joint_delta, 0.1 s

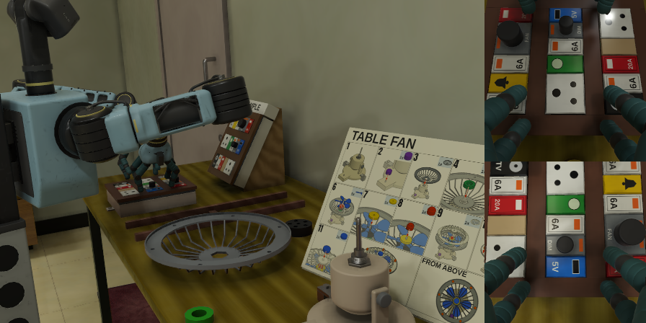R joints 101 29 -101 126 85 -57 114, 346 46 79, 10 41 -91, 97 -26 0, 69, tips 19 -43 131, 19 43 131, -19 43 131, -19 -43 131. L joints 112 71 -118 118 125 -66 20, 382 179 80, -15 -54 -83, -96 27 0, 69, tips 19 42 131, 19 -43 131, -19 -43 132, -19 43 131. Torso joints 598. Base. Camera -400 -1302 481, 60 77 -23, 78 -63 -6

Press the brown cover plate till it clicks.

R488498487497478509503501t500501499i500500500m500500500r500500500 L498493479495497520488501t500500500i500500500m500499500r500500500 T499 B500500500
